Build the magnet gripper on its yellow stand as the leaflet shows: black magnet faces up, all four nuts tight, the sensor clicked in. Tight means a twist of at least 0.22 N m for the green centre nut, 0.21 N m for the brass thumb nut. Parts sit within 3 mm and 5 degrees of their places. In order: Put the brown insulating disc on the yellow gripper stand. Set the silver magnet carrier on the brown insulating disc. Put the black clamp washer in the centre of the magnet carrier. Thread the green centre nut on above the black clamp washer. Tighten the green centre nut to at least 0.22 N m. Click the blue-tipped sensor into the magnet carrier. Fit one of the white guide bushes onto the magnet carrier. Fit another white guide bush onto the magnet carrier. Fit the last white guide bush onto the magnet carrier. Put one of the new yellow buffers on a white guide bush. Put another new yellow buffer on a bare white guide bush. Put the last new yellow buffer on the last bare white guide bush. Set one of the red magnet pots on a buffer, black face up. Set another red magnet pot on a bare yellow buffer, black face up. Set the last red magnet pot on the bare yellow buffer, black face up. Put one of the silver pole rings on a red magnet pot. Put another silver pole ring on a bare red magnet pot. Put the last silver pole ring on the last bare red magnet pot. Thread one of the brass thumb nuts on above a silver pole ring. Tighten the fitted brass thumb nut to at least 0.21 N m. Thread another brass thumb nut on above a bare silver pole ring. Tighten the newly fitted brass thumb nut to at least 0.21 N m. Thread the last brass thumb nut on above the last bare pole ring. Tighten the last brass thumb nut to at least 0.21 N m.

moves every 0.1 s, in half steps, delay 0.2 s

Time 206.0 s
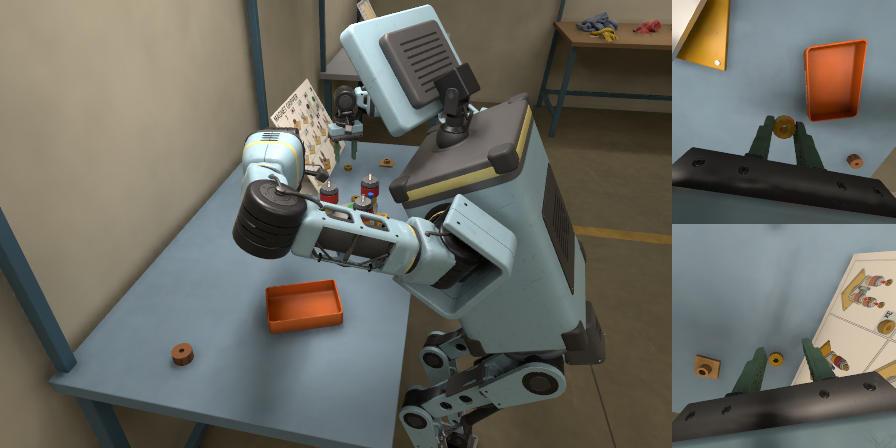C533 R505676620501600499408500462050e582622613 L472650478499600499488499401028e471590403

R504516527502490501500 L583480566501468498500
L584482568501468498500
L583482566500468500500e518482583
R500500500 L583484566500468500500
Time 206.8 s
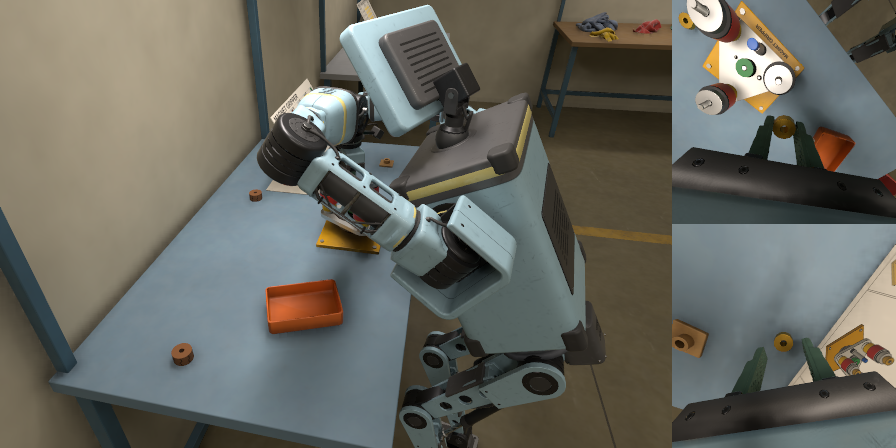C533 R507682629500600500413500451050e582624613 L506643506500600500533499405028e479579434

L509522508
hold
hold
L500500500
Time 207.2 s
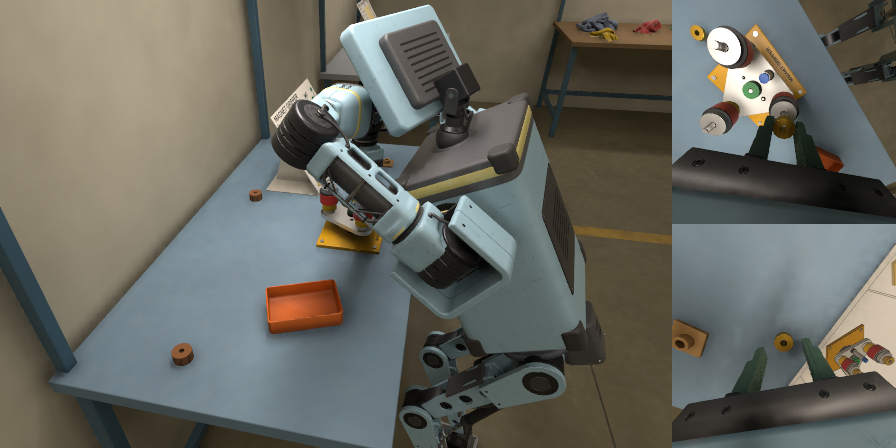C533 R507682629500600500413500451050e582624613 L514646512500600499543499410028e483578443

hold
hold
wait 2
R500516500500510500500 L500508500
R500532500500520500500 L500518500501500498500
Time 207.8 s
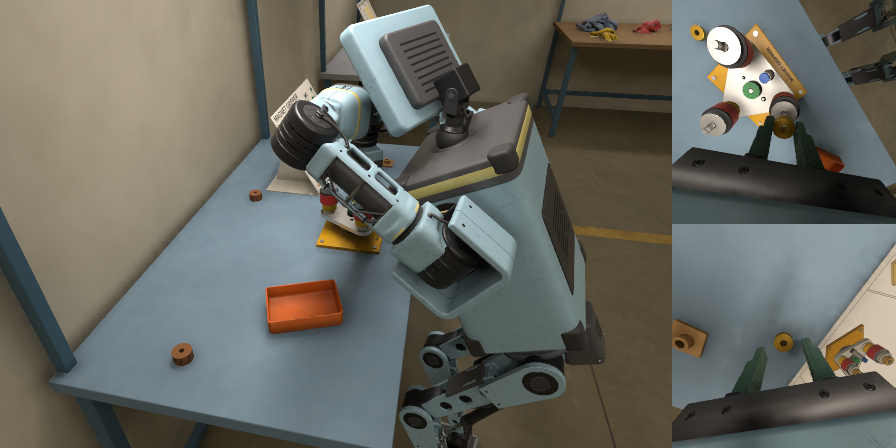C533 R507682629500600500413500451050e582624613 L514646512501600499543499410028e483578443

R500538500500522500500 L500520500
R500532500500520500500 L500516500
R500518500500512500500
hold
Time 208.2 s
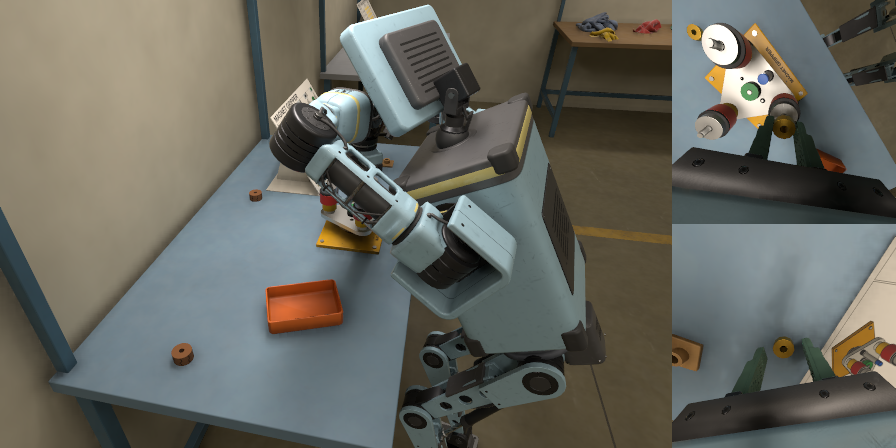C533 R507688629500600500407500463050e582626613 L514649512501600500543499410028e482580444

R500500500
R500500500500500500468 L500500500
hold
hold
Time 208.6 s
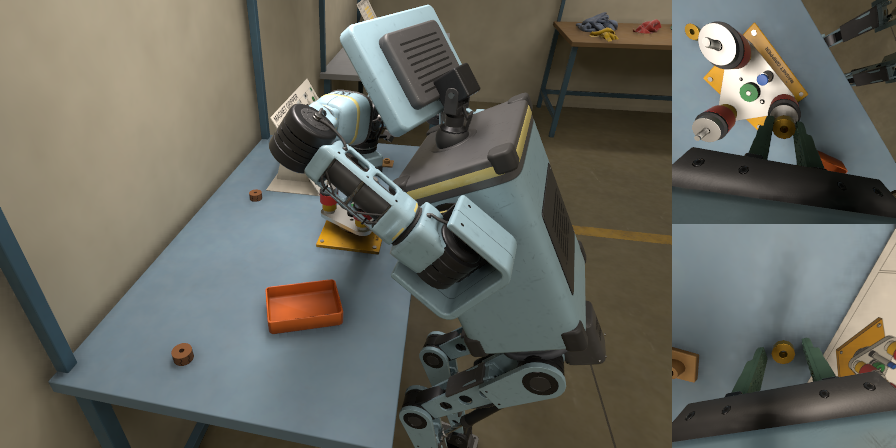C533 R507689629500600500406500467043e582627613 L514650512501600500543500410028e482580444

hold
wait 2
L500504500
L500510500
L500512500
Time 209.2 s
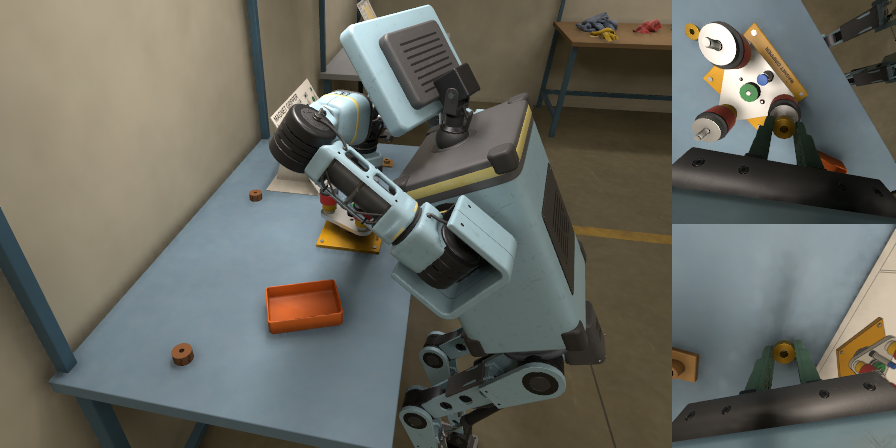C533 R507689629500600500406500467028e582627613 L514650512501600500543499410028e482580444

L501510498500508500500
L500506500502544501500
L500502500502582501500
L500502500500600500500
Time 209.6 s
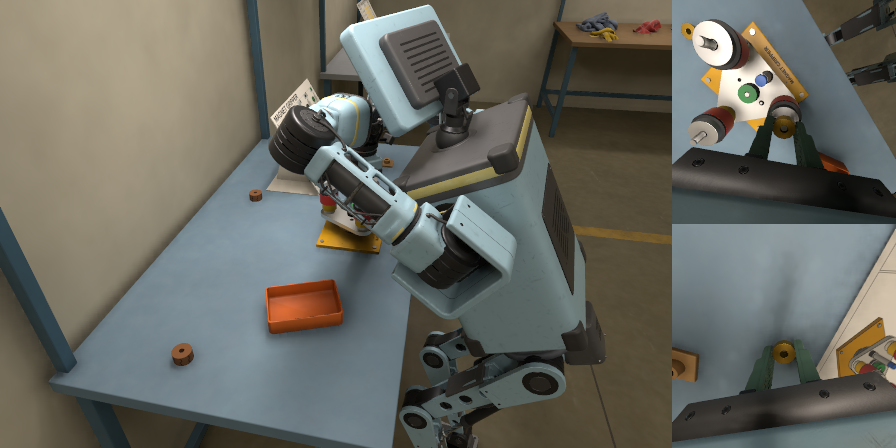C533 R507689629500600500406500467028e582627613 L514652512501600500541499409028e481581444

L500502500502604501500
L502502501502604501500e485530503
L500502500500606500500
L500502500501604498500
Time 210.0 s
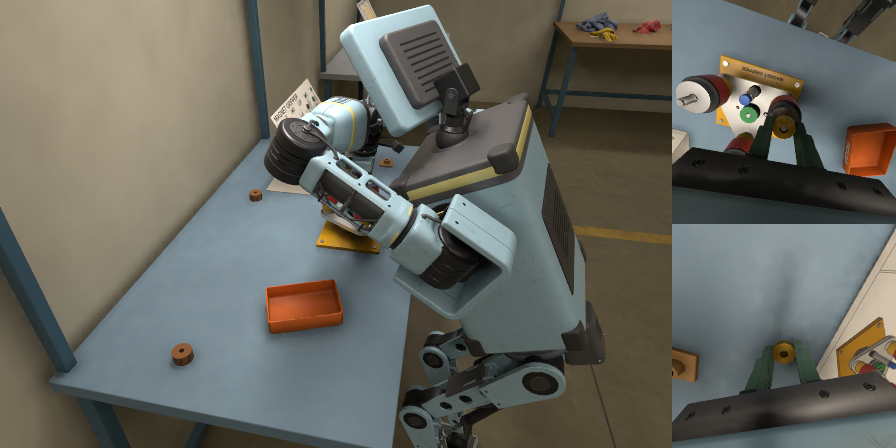C533 R507689629500600500406500467028e582627613 L514652512500600500465500406028e477589445

L501502498500604500500
L501502498500604500500e490524502
L501502498501604498500
L501502498500604500500
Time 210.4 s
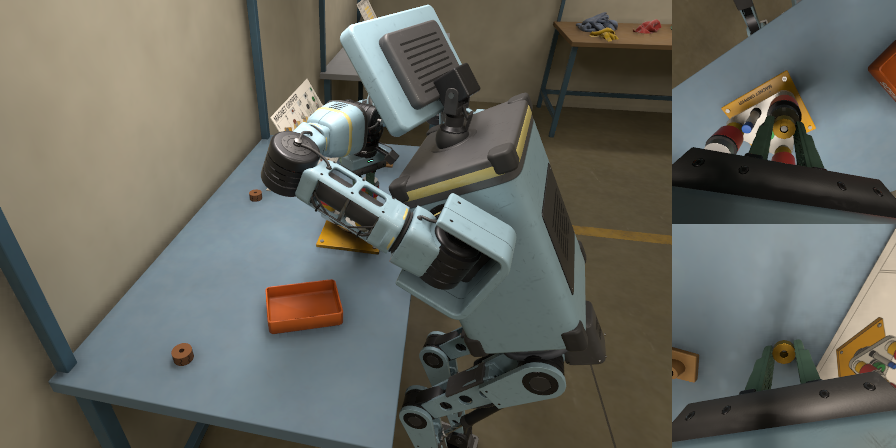C533 R507689629500600500406500467028e582627613 L514652512500600500409500458028e474596446

L501502498500604500500
L501502498500604500500
L501500498500604500500
L501500498500604500500e495522503
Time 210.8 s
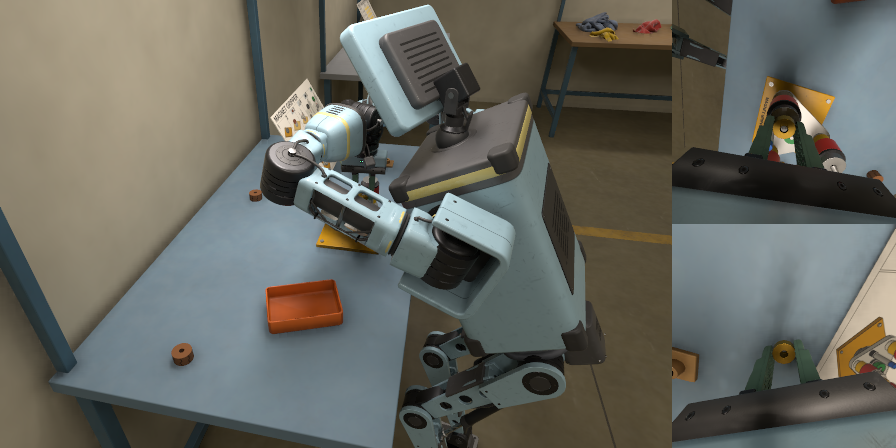C533 R507689629500600500406500467028e582627613 L514652512500600500403500525028e473600447

L500500500500604500500
L500500500500604500500
L498500499500604500500
L498500499500604500500
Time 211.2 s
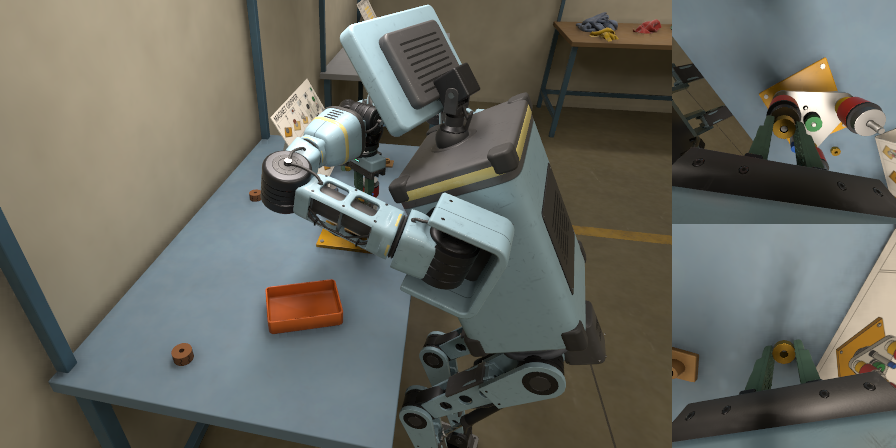C533 R507689629500600500406500467028e582627613 L514652512500600500449500586028e472606449

L500500500500604500500e499514504
L500500500500604500500
L500500500500604500500e497502500
L500500500500604500500e501488496
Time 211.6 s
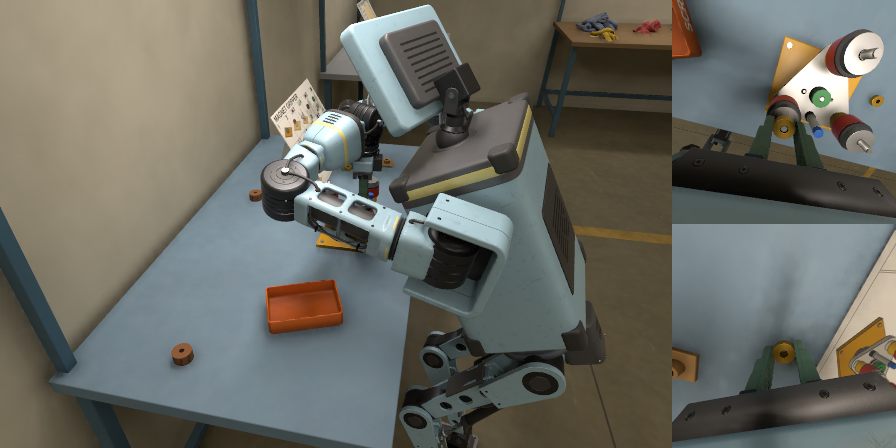C533 R507689629500600500406500467028e582626613 L514652512501600500533500594028e471611450

L500500500500602500500
L499500502500604500500
L499500502500606500500e499502502
L499500502502604501500e501488496
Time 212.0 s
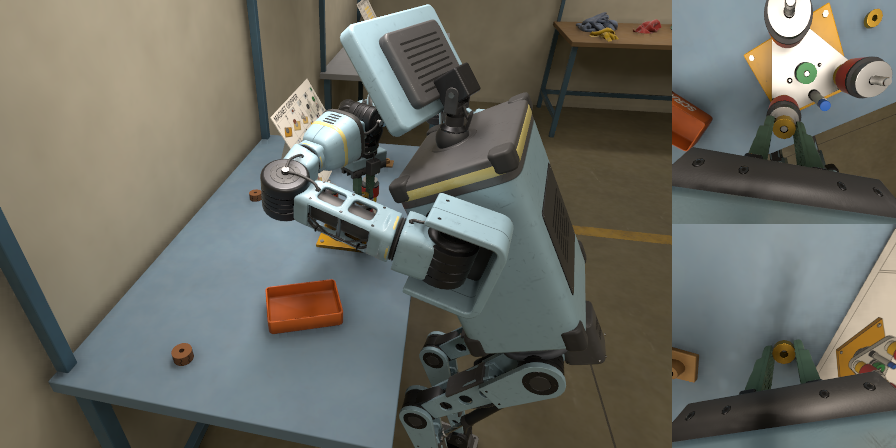C533 R507689629500600500406500467028e582627613 L514652512501600500585500553028e471610450

L499500502500596500510
L499500502500560500508
L500500500502522501500
hold
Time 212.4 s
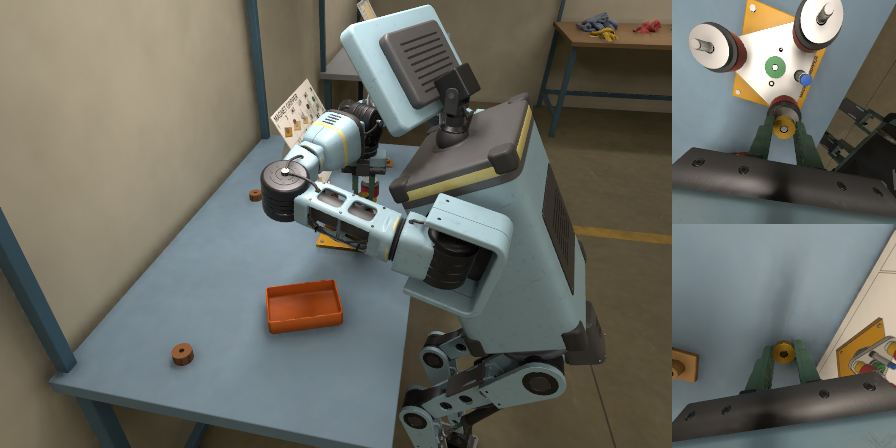C533 R507689629500600500406500467028e582627613 L514652512501600499597499474038e471611450

L500500500500492500500
L500500500500454500500e501486496
L500500500500414500500
L500498500500396500500
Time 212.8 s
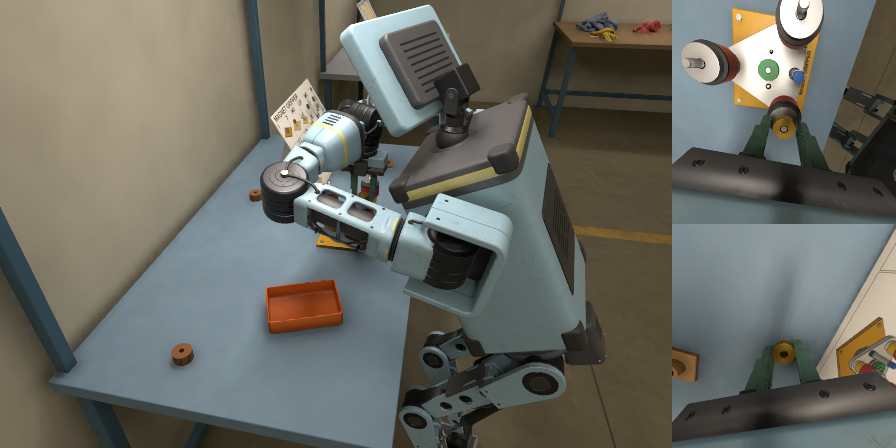C533 R507689629500600500406500467028e582627613 L514653512501600500597499476036e471610450

L500500500501392498500e504478495
L500500500501392498500
L500500500498392499500
L500500500498392499500e505472494
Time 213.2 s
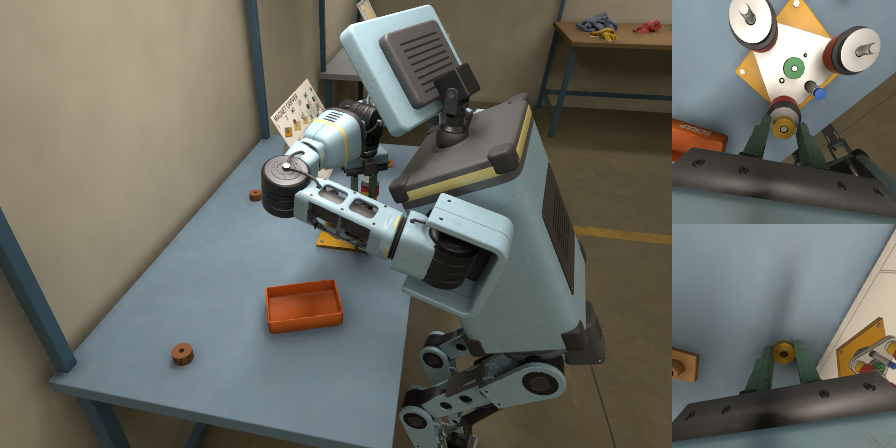C533 R507689629500600500406500467028e582627613 L514652512500600500586499551036e472606448

L500500500500392500500
L500500500500392500500
L500500500500390500500
L500498500500390500500e508468491
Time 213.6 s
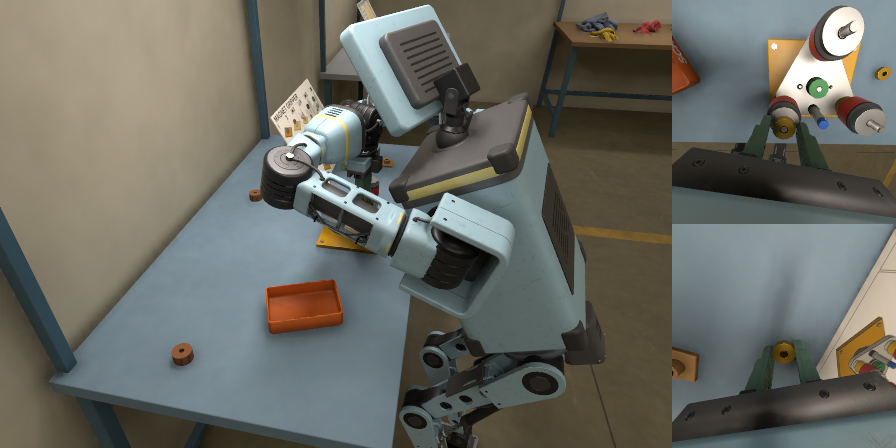C533 R507689629500600500406500467028e582627613 L514652512500600500523500597036e473600447

L500500500500392500500
L500500500500392500500
L500500500500392500500e512468494
L500500500500392500500
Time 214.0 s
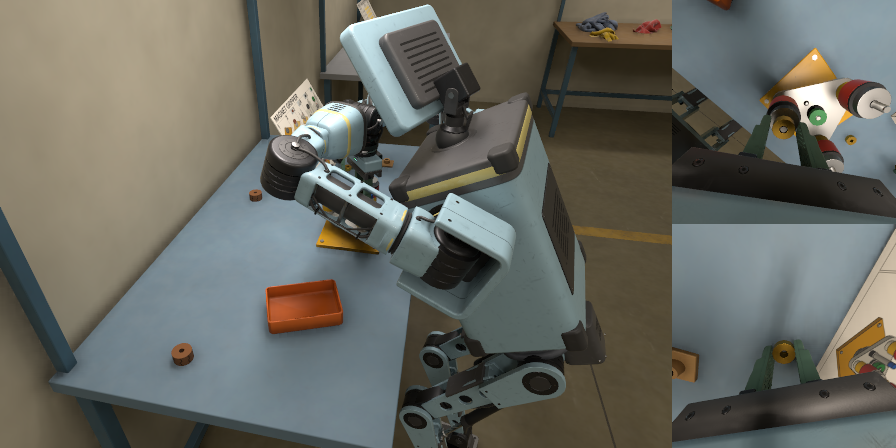C533 R507689629500600500406500467028e582627613 L514652512501600500453501588036e474595446

L500500500500392500500
L501500498500392500500e516464493
L500500500500390500500
L500500500500392500500
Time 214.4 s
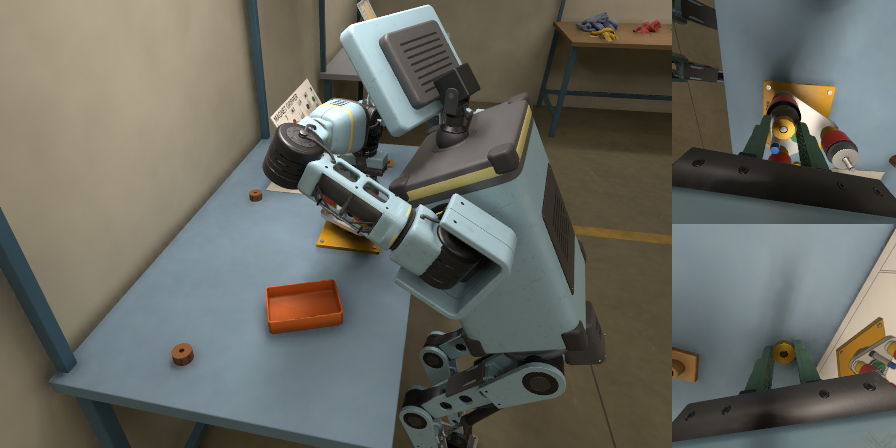C533 R507689629500600500406500467028e582627613 L514652512501600500401501516036e478587445

L500500500500392500500
L500500500500392500500e527460496
L500500500500392500500
L500498500500392500500
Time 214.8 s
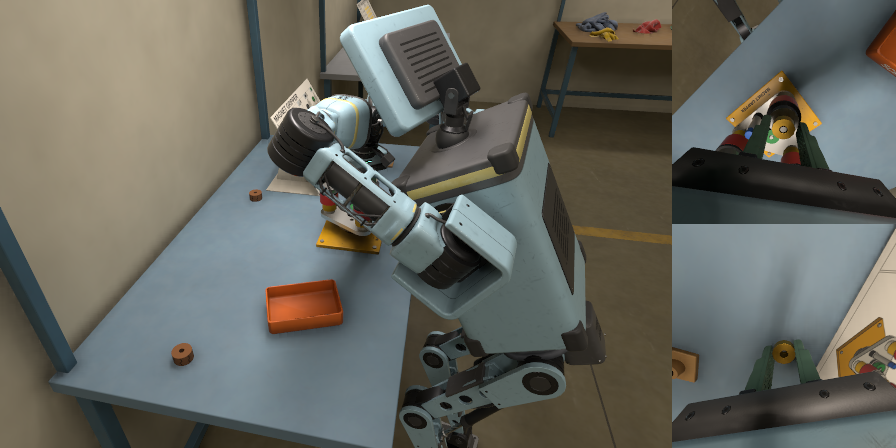C533 R507689629500600500406500467028e582627613 L514652512501600500415501447036e481581444

L498500499500398500481
L498500499500436500500
Le502498501
R500500500
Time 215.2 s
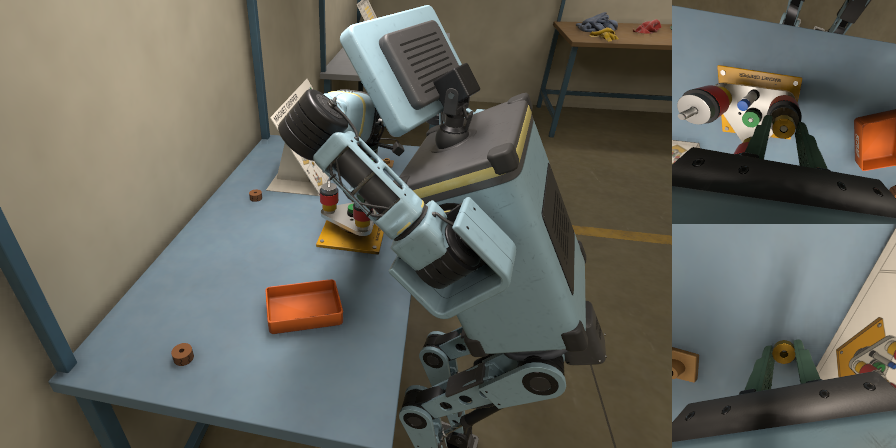C533 R507689629500600500406500467028e582627613 L514652512501600500485501401029e488572444

L500500500500500500500
hold
hold
L501500498500546500500e458554502
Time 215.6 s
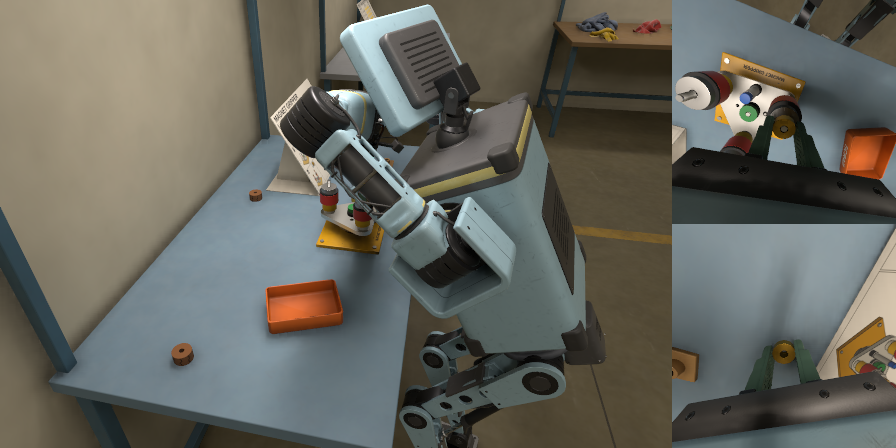C533 R507689629500600500406500467028e582627613 L514652512501600500488500401029e488573444

L501500498500592500500e439582505
L500500500500608500500
L500500500500608500500
L500500500500608500500
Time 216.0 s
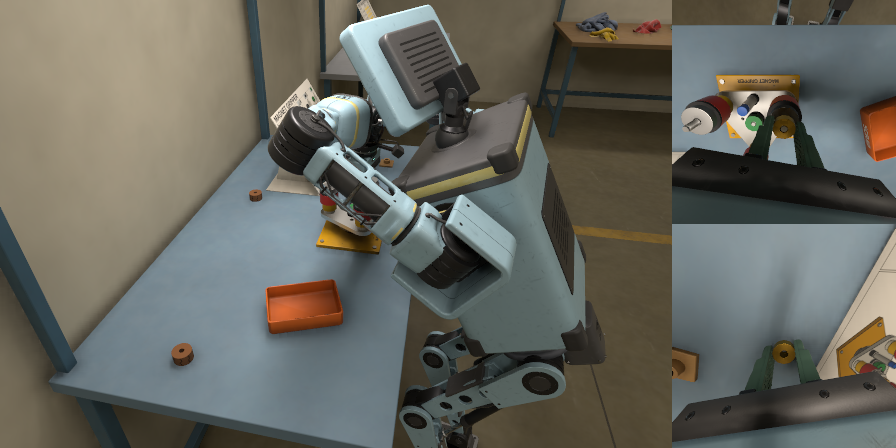C533 R507689629500600500406500467028e582627613 L514652512501600500448501415029e481581444

L501500498500608500500
L501500498500610500500
L501500498500610500500
L500500500500608500500e491528505
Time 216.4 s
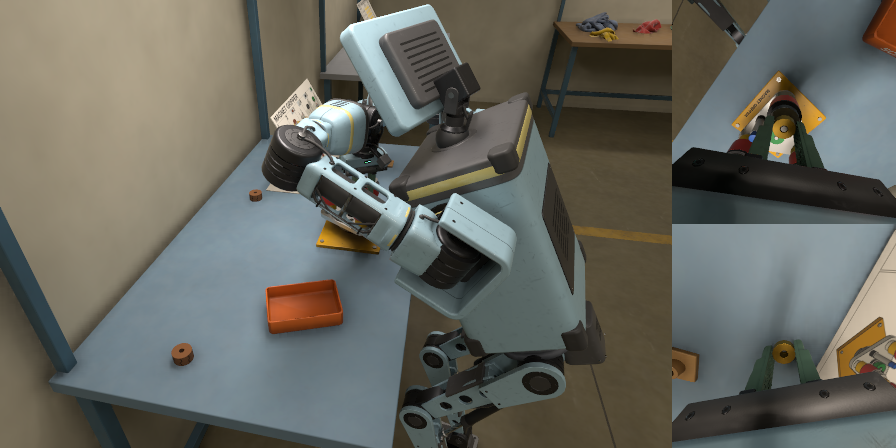C533 R507689629500600500406500467028e582626613 L514652512501600500402501479029e476591445

L498500499500608500500
L498500499500606500500e493520502
L498500499500604500500e497510503
L498500499502606501500
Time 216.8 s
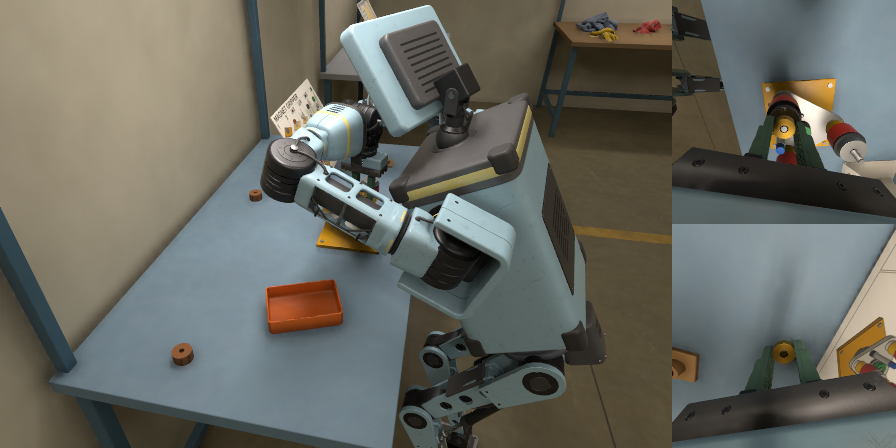C533 R507689629500600500406500467028e582627613 L514653512501600500418501557029e474597447

L498500499502608501500
L498500499500608500500
L500500500500608500500e495522503
L500500500502608501500
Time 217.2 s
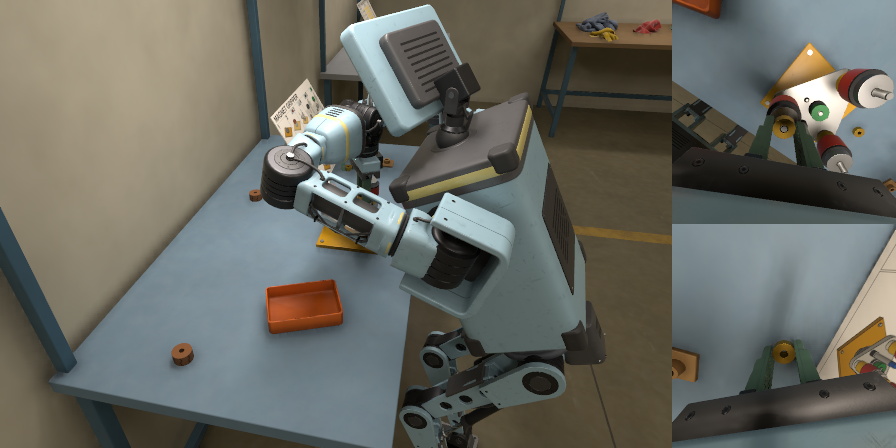C533 R507689629500600500406500467028e582627613 L514653512501600500494500600029e472603448

L500500500502608501500
L499500502500610500500
L499500502500610500500e496518502
L499500502500608500500
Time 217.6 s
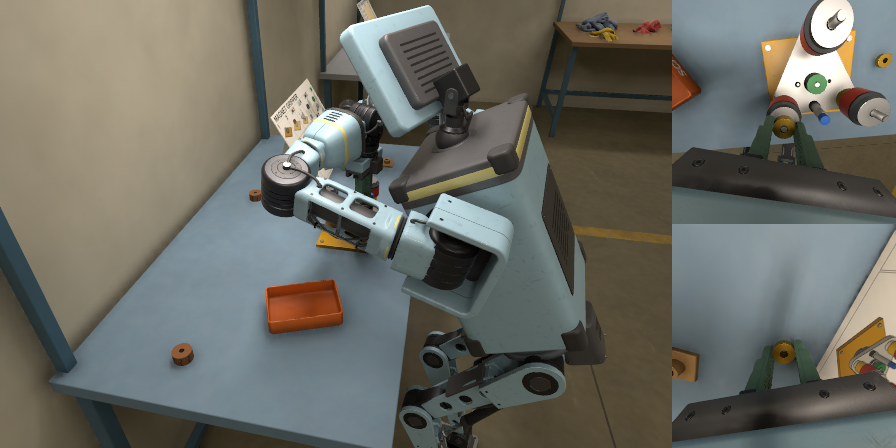C533 R507689629500600500406500467028e582627613 L514653512500600500561500579029e471607449

L499500502500608500500
L499500502501608498500
L500500500501604498510
L500500500500568500508
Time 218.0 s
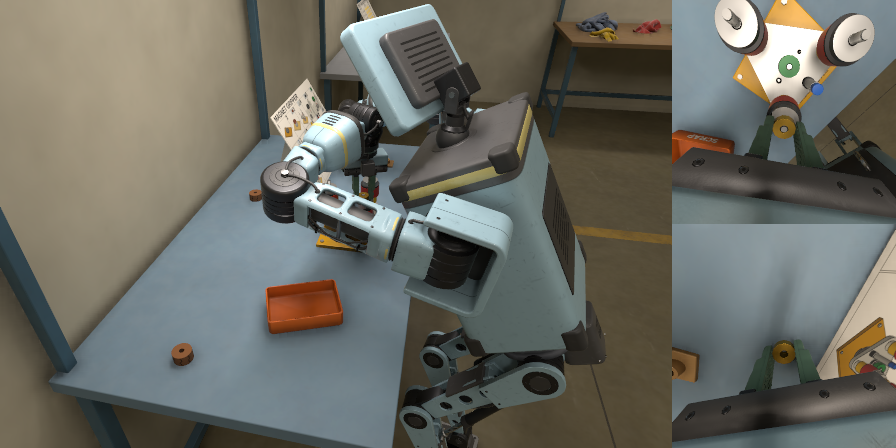C533 R507689629500600500406500467028e582626613 L514653512501600500599499510029e471611450

L502500501500520500500
L502500501500462500500e501486498
L500500500500416500500
L500500500500394500500
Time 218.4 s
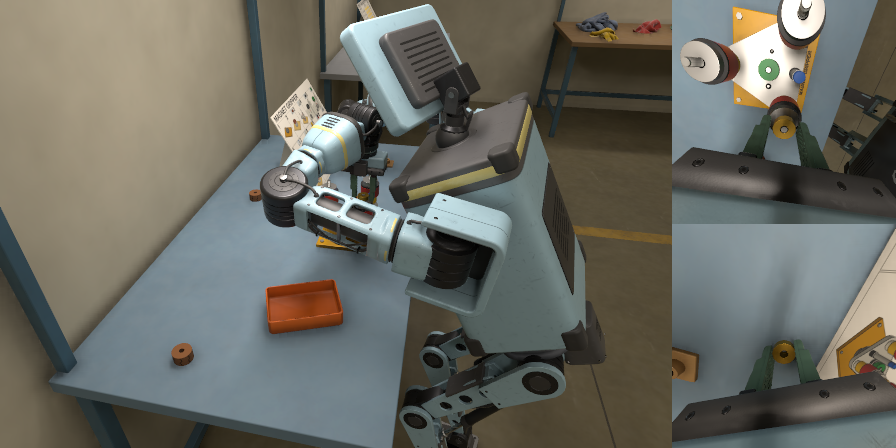C533 R507689629500600500406500467028e582627613 L514653512501600500598499483037e471613450

L500500500500388500500
L500500500500388500500
L500498500501390498500e502474491
L500500500501390498500
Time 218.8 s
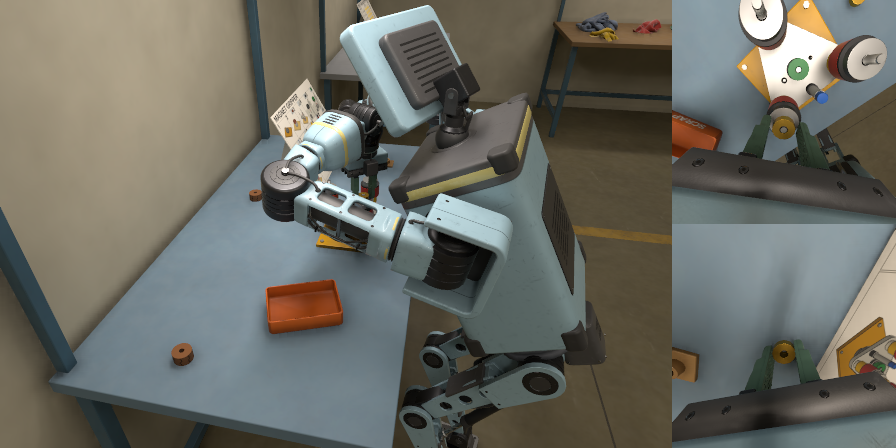C533 R507689629500600500406500467028e582627613 L514653512500600500586500551037e471610450

L498500499500388500500
L500502500498388499500
L500500500500388500500e505474494
L500500500500390500500
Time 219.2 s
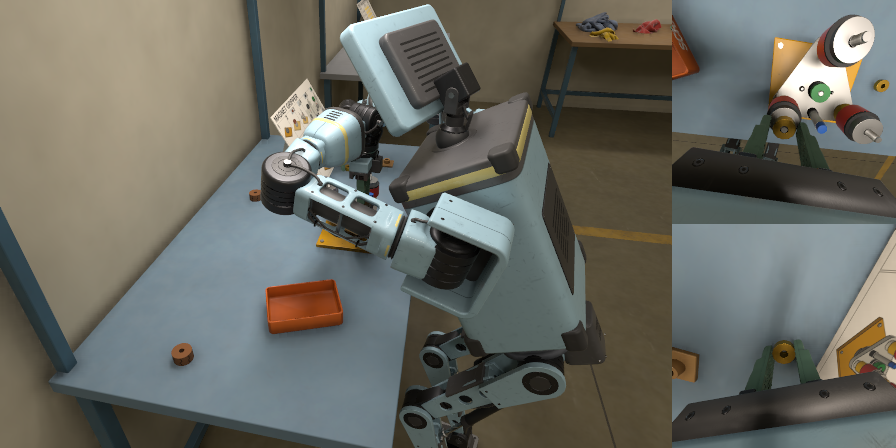C533 R507689629500600500406500467028e582626613 L514653512501600500520500598037e472605448

L500498500500390500500
L500500500500390500500e509468495
L500500500500390500500
L500500500500390500500
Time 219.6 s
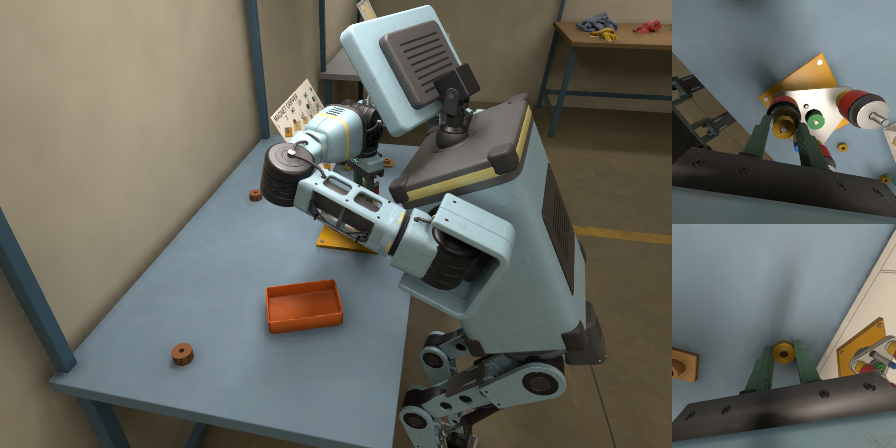C533 R507689629500600500406500467028e582627613 L514653512500600500441500580037e473600447

L500500500501390498500
L500500500500390500500e512466492
L500500500500390500500
L500498500500388500500
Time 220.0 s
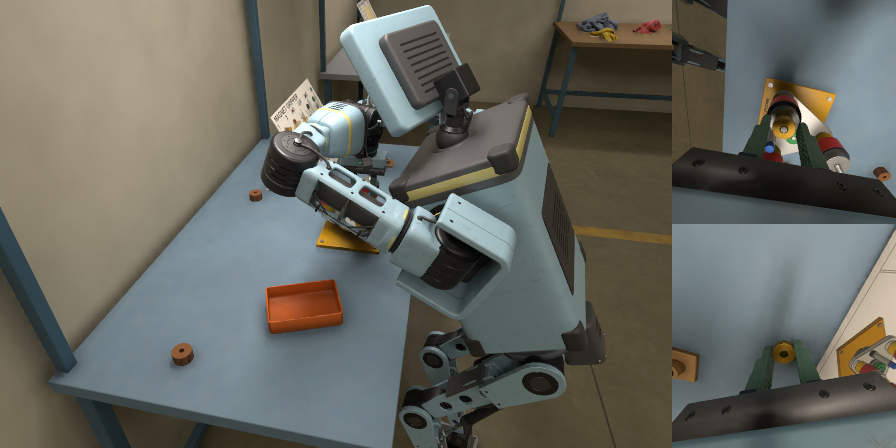C533 R507689629500600500406500467028e582627613 L514653512501600500400501500037e476592446

L500500500500390500500
L500500500500390500500e521462496
L500500500500388500500
L500500500500388500500
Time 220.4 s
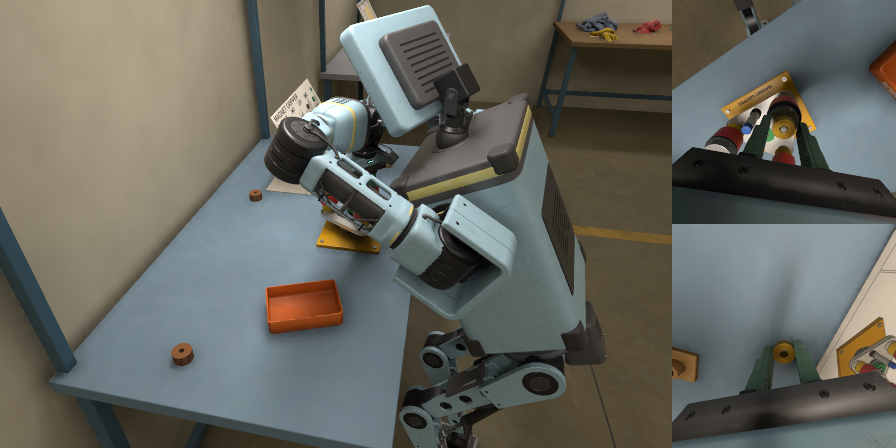C533 R507689629500600500406500467028e582627613 L514653512501600500425501434037e478586445

L500500500500390500500
L500500500500390500500e531458497
L500500500500394500481
L500500500500432500500
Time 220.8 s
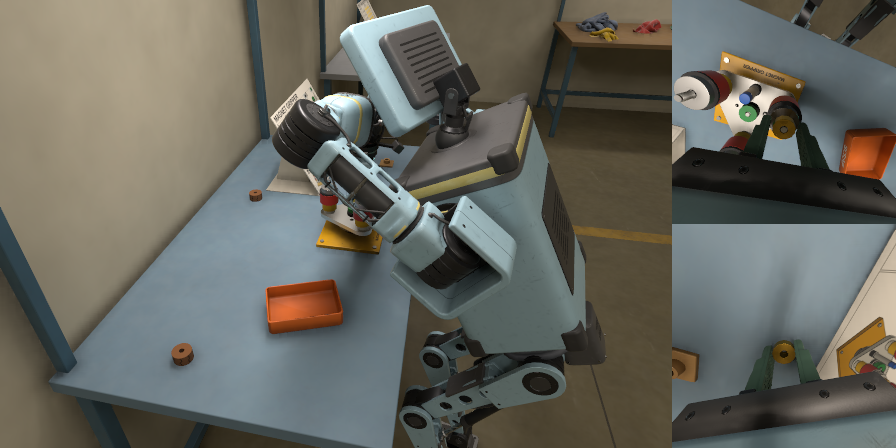C533 R507689629500600500406500467028e582627613 L514653512500600500510500400037e485576444

L500498500500474500500e498500499
hold
hold
L500500500500500500500
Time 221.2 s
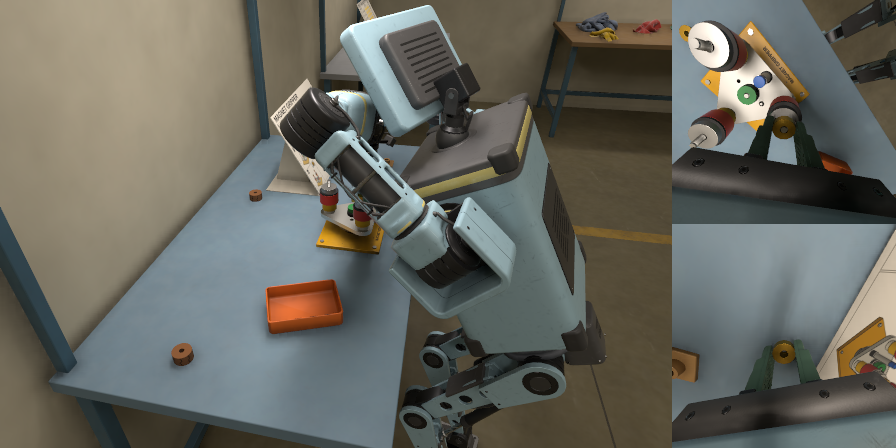C533 R507689629500600500406500467028e582627613 L514653512500600500540500408029e487574444

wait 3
L500500500500546500500e469538501
L500500500500592500500
L500500500500610497500
L500500500500612500500
